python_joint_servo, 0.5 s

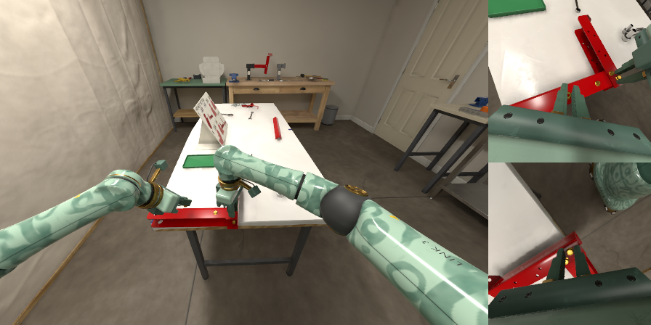R joints 84 -3 -77 61 109 -117 31, 538 38 77, -2 -3 -100, -94 35 1, 18. L joints 58 55 -54 116 77 -72 -137, 547 195 115, 53 -37 -76, -54 -84 4, 10. Torso joints 280. Base. Head 0 35. Camera 178 0 532, 82 0 -57, 0 -100 0
right.servo_j([1.460, -0.056, -1.352, 1.057, 1.906, -2.051, 0.543])
right.gripper.move(0.018)
left.servo_j([1.004, 0.953, -0.941, 2.029, 1.336, -1.255, -2.393])
left.gripper.move(0.010)
torso.move(0.280)
base.move(0.000, 0.000, 0.000)
head.move(0.001, 0.612)

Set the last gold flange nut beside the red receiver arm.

right.servo_j([1.489, -0.045, -1.351, 1.078, 1.951, -2.078, 0.595])
left.servo_j([1.011, 0.911, -0.959, 2.032, 1.303, -1.282, -2.346])
left.gripper.move(0.000)
